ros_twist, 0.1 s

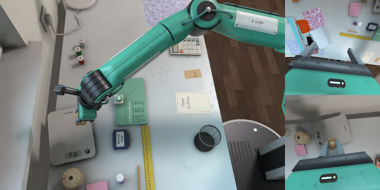R 864 -102 908, 43 4 -90, 10 -99 1, 24. L 638 273 1059, 0 0 -100, 0 -100 0, 110. Camera 687 216 1694, -5 -44 -90, -100 6 3

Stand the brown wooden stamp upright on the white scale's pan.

right_twist: {linear: {x: 0.132, y: -0.028, z: -0.148}, angular: {x: -0.05, y: -0.06, z: -0.12}}
right_gripper: {position: 0.014}
left_twist: {linear: {x: 0.000, y: 0.000, z: 0.000}, angular: {x: 0.00, y: 0.00, z: 0.00}}
left_gripper: {position: 0.110}
